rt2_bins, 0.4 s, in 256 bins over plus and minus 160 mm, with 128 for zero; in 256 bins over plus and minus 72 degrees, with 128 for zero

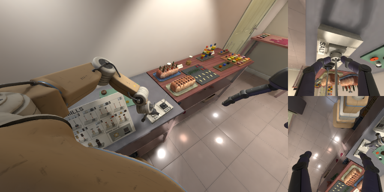R 375 -166 438, 0 0 -100, 0 100 0, 126, tips 0 -74 146, 0 74 147. L 459 178 64, 53 -3 -85, 5 100 0, 22, tips 0 19 145, 0 -20 146. Base. Head 30 48. Camera 85 40 677, 58 33 -75, 50 -87 0

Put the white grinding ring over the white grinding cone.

0 128 128 128 128 128 128 0 128 128 128 128 128 128 127 128 135 128 128 128 190 128 143 131 128 107 134 128 128 128 128 128
